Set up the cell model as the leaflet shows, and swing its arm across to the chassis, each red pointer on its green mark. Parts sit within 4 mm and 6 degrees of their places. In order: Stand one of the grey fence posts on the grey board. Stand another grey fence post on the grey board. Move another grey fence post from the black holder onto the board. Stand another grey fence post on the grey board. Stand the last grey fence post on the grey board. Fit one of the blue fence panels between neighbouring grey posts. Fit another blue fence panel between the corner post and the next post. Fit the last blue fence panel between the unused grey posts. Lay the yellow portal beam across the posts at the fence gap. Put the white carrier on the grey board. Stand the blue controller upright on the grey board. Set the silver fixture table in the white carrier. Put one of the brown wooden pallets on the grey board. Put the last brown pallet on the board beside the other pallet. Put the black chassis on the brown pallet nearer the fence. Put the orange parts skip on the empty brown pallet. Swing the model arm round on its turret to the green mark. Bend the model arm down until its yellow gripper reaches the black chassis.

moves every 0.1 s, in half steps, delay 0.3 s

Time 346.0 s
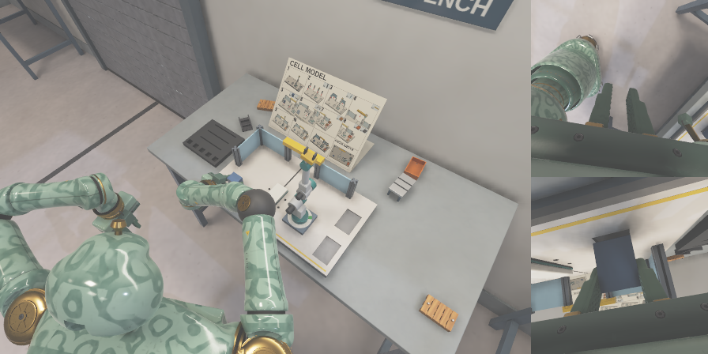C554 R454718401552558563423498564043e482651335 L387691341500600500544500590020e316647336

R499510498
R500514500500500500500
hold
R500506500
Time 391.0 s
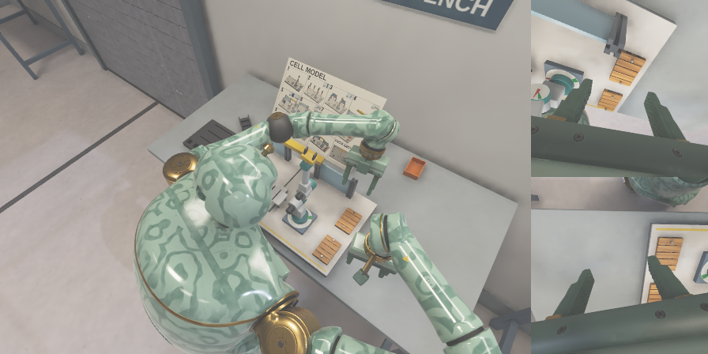C554 R551692312500600501410500544072e570638241 L557695377484594471586499448070e498660409

L427500602501482502500
L414500592501482502500
L408500587500484500500
L408498587498484501500
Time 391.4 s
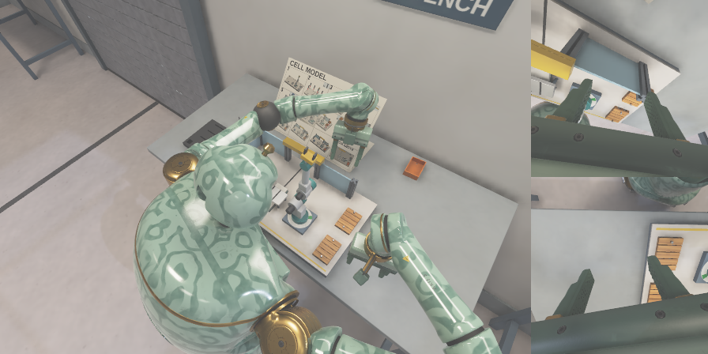C554 R551692312500600501410500544072e570638241 L549694403488594469592499460070e488659421

L406498588500484503500
L406500588500484503500
L408500587500484503500
L408500587498484501500
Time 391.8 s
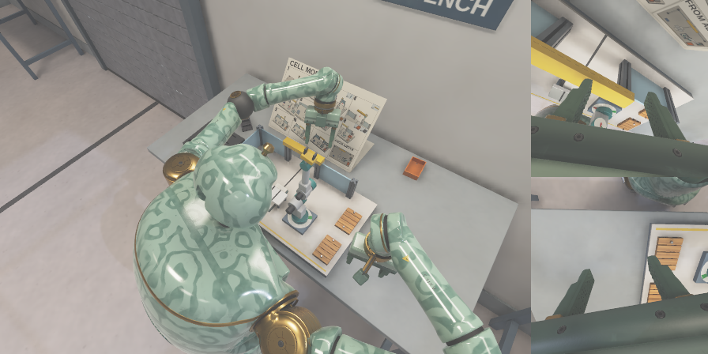C554 R550692312500600501410500544072e570638241 L529694423492594468596499472070e466660437

L409500588500484500500
L408500590501482502500
L408498587501484502500
L408498587501484502500
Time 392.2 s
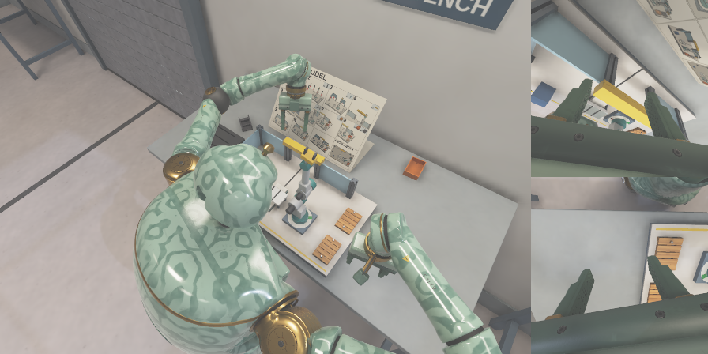C554 R550692312500600501410500544072e570638241 L512694440495594466599499483070e445660444

L409500588501484502500
L409500588500484500500
L411502587500482500500e468484497
L411506587501482502500
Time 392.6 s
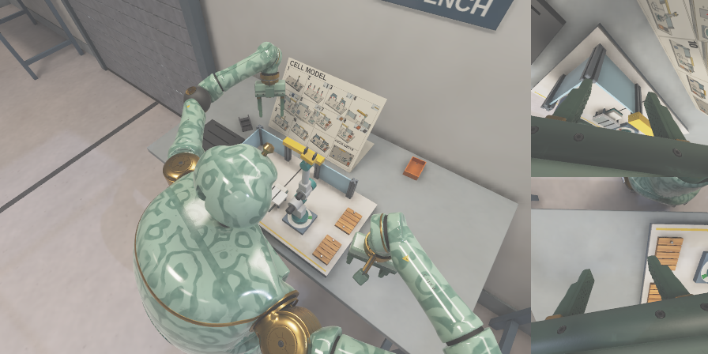C554 R550692312500600501410500544072e570638241 L489694462500594466600499498070e429659445

L417530579501484502500
L427560569501484502500
L453592547501484502500
L477610523501484502500
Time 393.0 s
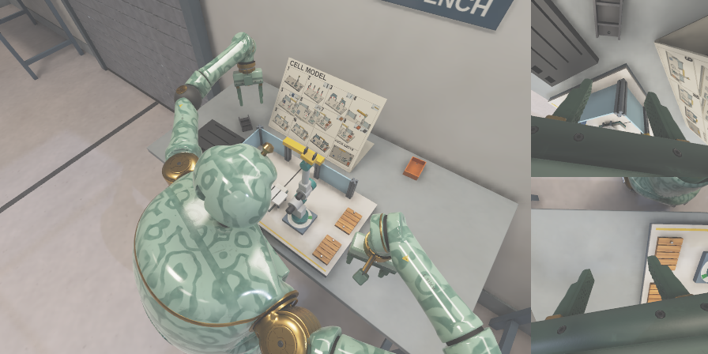C554 R550692312500600501410500544072e570638241 L469696481505594466599499511070e422657445

L492598509504488502500
L498570504504494502500
L500534500
L502510499
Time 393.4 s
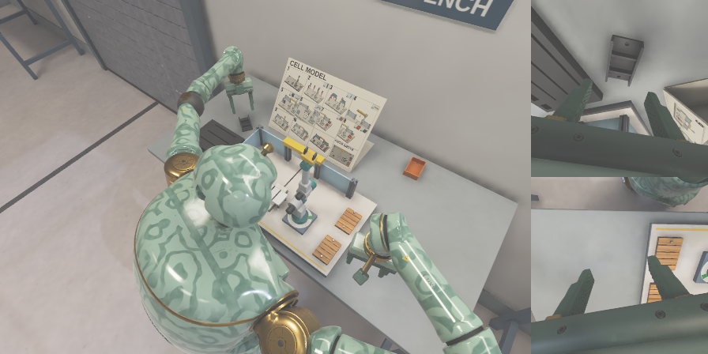C554 R550692312500600501410500544072e570638241 L461713490508594466598500522070e422665445

hold
hold
L501522494
L503542490
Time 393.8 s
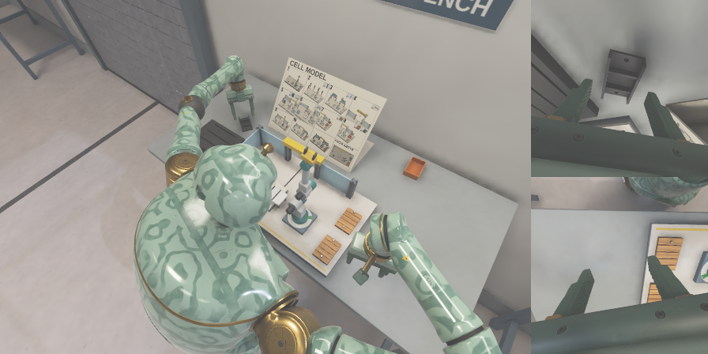C554 R550692312500600501410500544072e570638241 L460723490508594467597500525070e422668444

L502536493
L500520497500500497466
L499510498
L500506500
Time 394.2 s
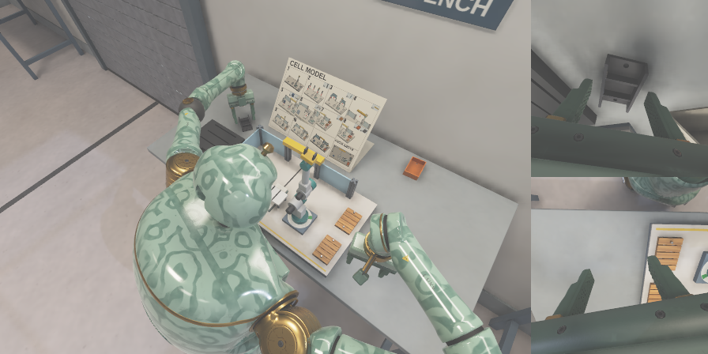C554 R550692312500600501410500544072e570638241 L461728489508594467597500525070e421670444

hold
hold
L500458500
L500412500500500500500
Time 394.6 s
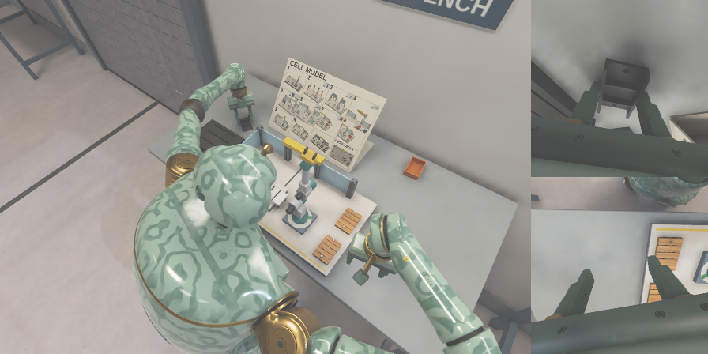C554 R550692312500600501410500544072e570638241 L461731489509594467597499525047e421671444

L499386496
L504384489
L511394469
L517408444
